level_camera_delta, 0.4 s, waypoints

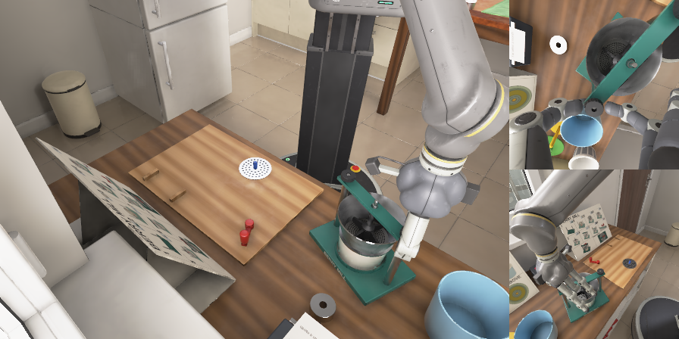R 276 540 408, 0 100 0, 46 0 89, 34, tips 0 -30 158, 30 125 157, 0 27 160, -30 125 157. Base. Camera 1461, 0 68 74, 100 1 0

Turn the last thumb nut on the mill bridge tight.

R500500500500502500492t500505500i500500500m500495500r500500500 B500500500
